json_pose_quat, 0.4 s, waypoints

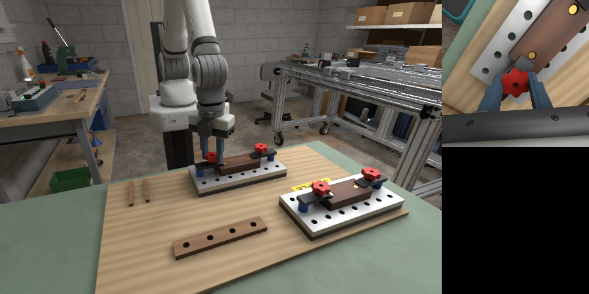R 531 25 95, 0 0 -100, 68 73 0, 34. Base. Camera 1048 -112 404, -84 26 -47, 30 95 -1
{"arm": {"position": [0.531, 0.025, 0.095], "rotation": [0.002, -0.368, -0.930, 0.000], "gripper": 0.034}, "base": [0.000, 0.000, 0.000]}

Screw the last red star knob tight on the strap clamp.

{"arm": {"rotation": [0.002, -0.507, -0.862, 0.000], "gripper": 0.000}}
